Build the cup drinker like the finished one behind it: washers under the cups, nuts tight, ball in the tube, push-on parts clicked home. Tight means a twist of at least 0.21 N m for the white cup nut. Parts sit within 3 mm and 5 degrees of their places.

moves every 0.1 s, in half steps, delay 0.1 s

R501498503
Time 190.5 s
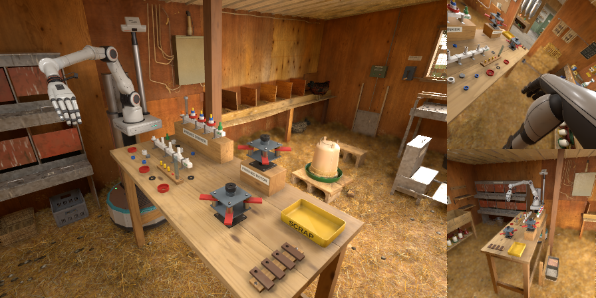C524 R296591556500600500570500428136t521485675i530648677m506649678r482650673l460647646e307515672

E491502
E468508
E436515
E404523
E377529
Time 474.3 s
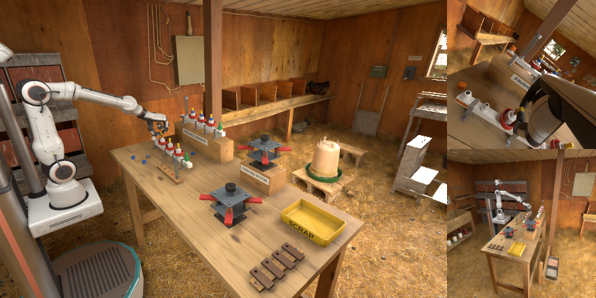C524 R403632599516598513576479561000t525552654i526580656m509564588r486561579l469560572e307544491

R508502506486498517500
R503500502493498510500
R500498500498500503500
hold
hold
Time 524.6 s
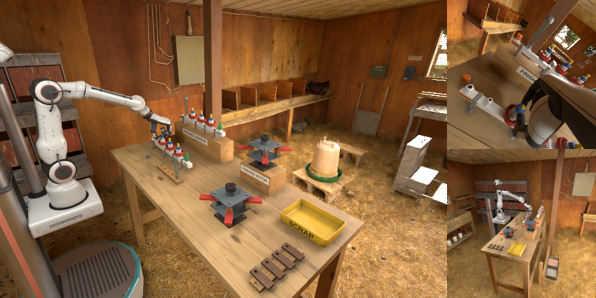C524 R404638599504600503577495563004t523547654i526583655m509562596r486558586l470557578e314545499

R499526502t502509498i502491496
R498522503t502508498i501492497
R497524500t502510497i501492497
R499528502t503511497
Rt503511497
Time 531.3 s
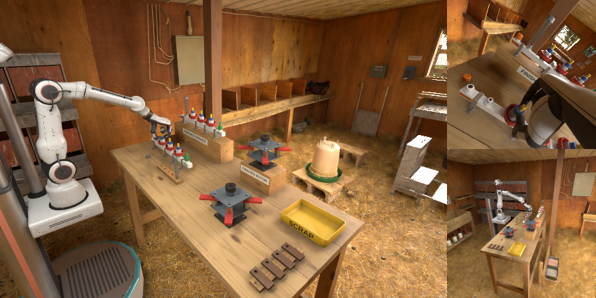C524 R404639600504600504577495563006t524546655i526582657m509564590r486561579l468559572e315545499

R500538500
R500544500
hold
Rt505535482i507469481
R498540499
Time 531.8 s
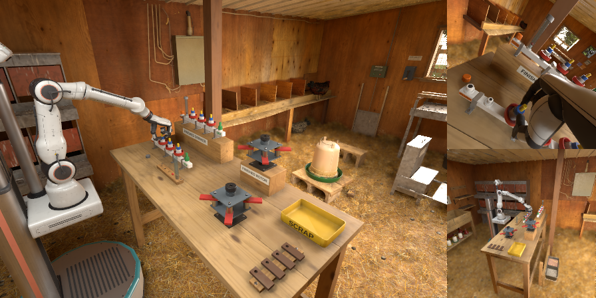C524 R405640600504600505577494563007t524545654i526582655m509564589r486561579l469559572e315545499

hold
R498538499t505533484i506470483
R498522499t504529486i505474485
R498508499t504527488i505476487
R498498499t503525489i504477488
R498494499t503524489i504478488
R498492499t504523489i504479488
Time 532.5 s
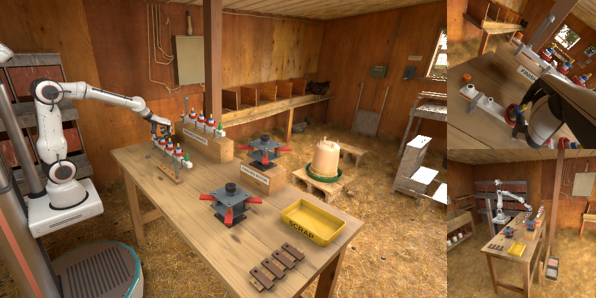C524 R405640600503600504577495563006t523545655i526582656m509564589r486561579l469559572e315545499

R497494500498500499500t503522489i503479488
Ri503480489
Rt503521490
Rt503516493i502485492
R497498500t501505498i499494497
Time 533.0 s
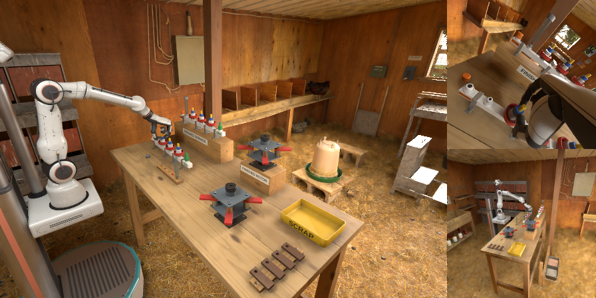C524 R405639599503600503578496563006t523546655i528582657m509564589r486561579l469559572e315545499

R497500500t500499500i499500500
Rt500498500i499501500
Rt501498500i500502500
Rt501498499i500502499
Rt501495499i499507499m500499503r500499502l500499502
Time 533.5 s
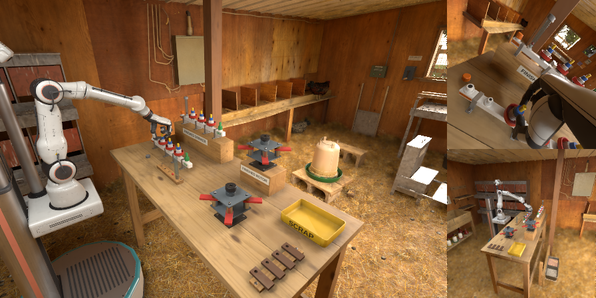C524 R404639600504600503577495563010t523543655i527584658m509564589r486561579l469559572e315545499

Ri498508499m500499508
Rt501499500i498505500m500497510r500497508l501497507
R498498499i499502500m500499510r500498506l501499504
R494496501m500500508l501498507
R491492506r500500503l501499506
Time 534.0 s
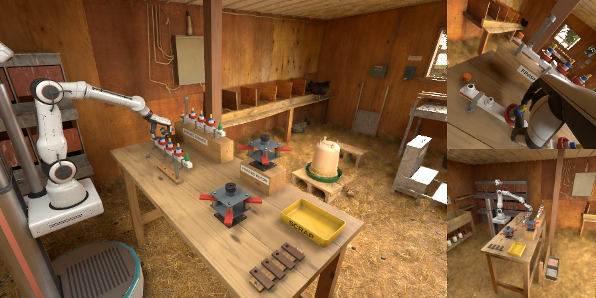C524 R404640600504600503577496563016t524540655i525592657m509561600r486558586l469557578e315545499

Rm500500503
R497496500r500500503
Rr500500503
Rr500500503
Rr500500503
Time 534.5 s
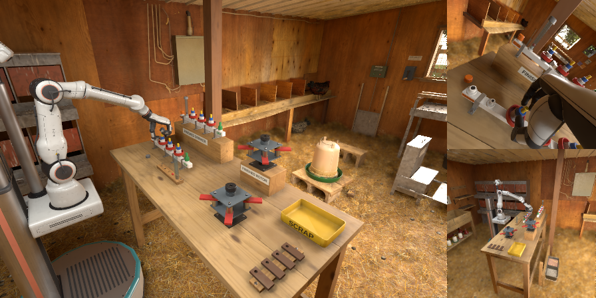C524 R403639601504600503577496563015t524540655i525593657m509561605r486558592l470556584e314545499

Rr500499502
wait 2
Rt500501500i500499500l500500501
hold
Rt500505500i500495500
Ri500495500
Ri500495500
Rt500498500i501495500
R501498498t500497500i501495500
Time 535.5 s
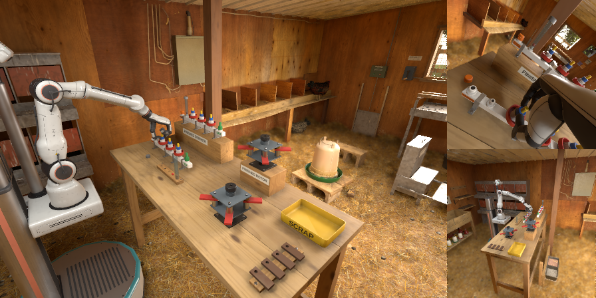C524 R403639601504600503577496563009t524544655i525588657m509561605r486557594l470556585e314545499

Rt500501499i500498499l501500499
Rt501507497i501494496m500500496r500500496l501500496
Rm500499495
Rt500507498i501493497m500500495r500500496l501501496
R500498497m500500495r500500496l501501496
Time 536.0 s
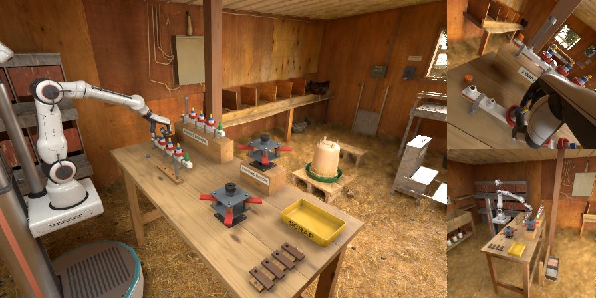C524 R403639601504600503577496563007t525545654i526584656m509561602r486557591l470556582e314545499

Rt500507498m500500495r500500496
Ri501493497m500500496r500501496l500501497
Rt501508498i502492497m500500496r499501496l500501497
Rm500500496r499501496l500501497
Rt501511496i502490495m500501497r499501497l500501497
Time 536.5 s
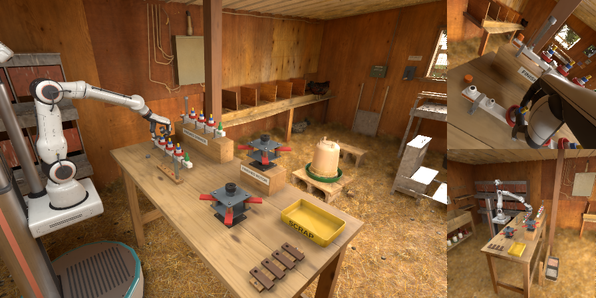C524 R403639601504600503577496563006t525545654i525584656m509561594r486557585l470558576e314545499

Rt502517493i503484492m500502498r500502498l500501498
Rt502521490i503480489m500502498r500502498
R500506497t502523489i503478488r500502498l500500499
R500514497t503526487i505476486r499502498l500500499
R500524497t503529485i505473483
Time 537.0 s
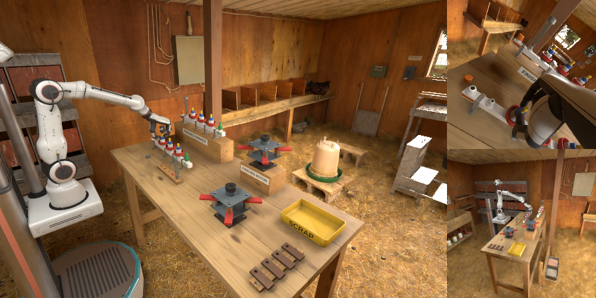C524 R403638601504600503577496563007t524546654i525584656m509563590r486559581l469559573e314545499

R500532500t504532483i504470481m500500499
R501536498i505470480
R502540497i506470481
hold
hold
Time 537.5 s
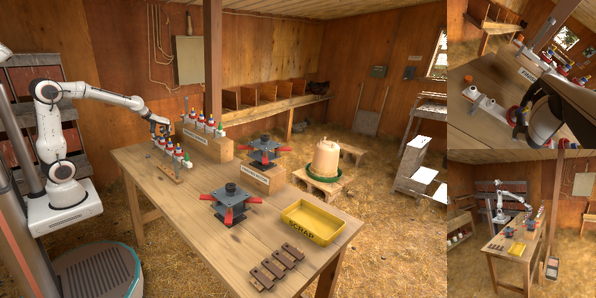C524 R403639601504600504577494563007t523545653i526584655m509564589r485560580l469559573e315545499

R501522496t506532485i506472483r500501499
R501506496t505528488i505475486m500501500
R501498496t505525489i505477487
R501492496t504523490i504478488
R501492496t504522490i504479488
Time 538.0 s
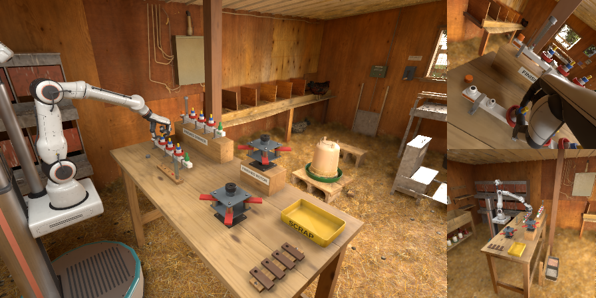C524 R403639601503600502577496563007t523546654i525584656m509564589r486561579l469559572e314545499

Rt503521490i503480489
Ri498481489
Rt503520490
Rt503515493i503486493
R500498497t501505498i502495498
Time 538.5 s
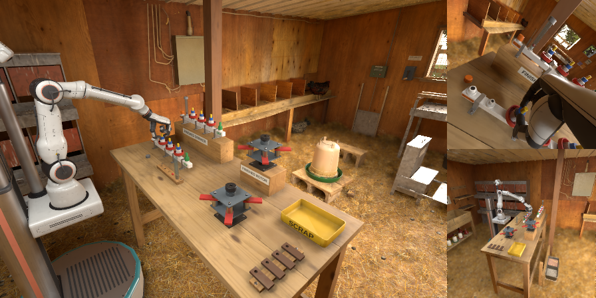C524 R403638601504600502577496563007t523546655i525584657m509564589r486561579l469559572e314545499

R500500497t499500500i501500500
Rt500499500i500501500
Rt500498500i500502500
Rt500497500i500502500
Rt500494499i499507499m500499502r500499502l500499502
Rt500496499i498507499m500499508l500499504
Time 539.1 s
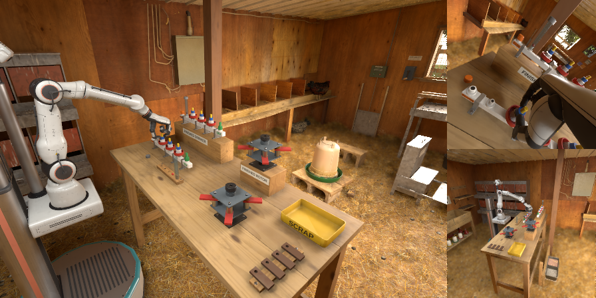C524 R403638601504600503577496563011t523543655i526586657m509564589r486561579l469559572e314545499

Rt501500500i498504500m500499508r500497508l501498504
R500494497t501502500i499500500m500500509r500498505l502498508
R500472497t501502500i500499500m499499508r500496506
R500450500t501498500i500502500m499499507r500498505l500500504
R494450508t500494500i500505500m500500503l500500503
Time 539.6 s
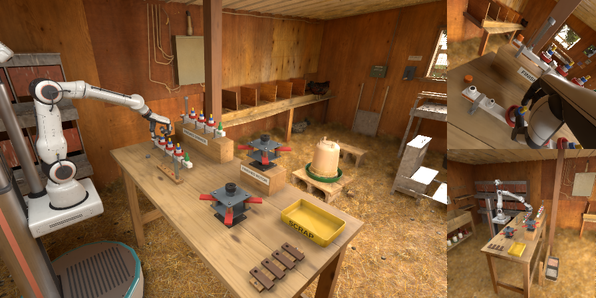C524 R403636601504600503577496563015t524541655i524592657m509563601r486557587l470556581e314545498

R488464521i499505500m500500502r500500503
R477484550r500501502
R465498578t500499500r500501502
R458512591r500501502
R456518594l501499501
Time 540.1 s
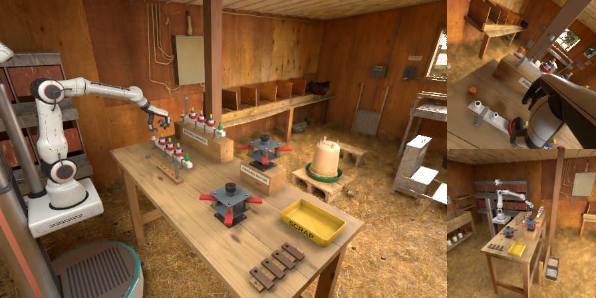C524 R398629611504600502577496563023t524535655i524598657m509562605r486556593l469556584e315545502

R457528592
R458536588502500501500
R460550585
R465560578
R472572561
